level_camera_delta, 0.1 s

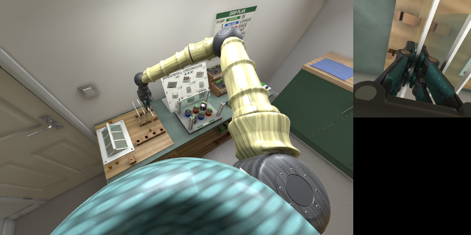R -221 686 616, -5 100 -3, -86 -6 -50, 4. Base. Head -25 53. Camera 1665, 0 80 60, 100 0 0

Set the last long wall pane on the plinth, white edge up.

R501486500500500500496 B500500500 E501500
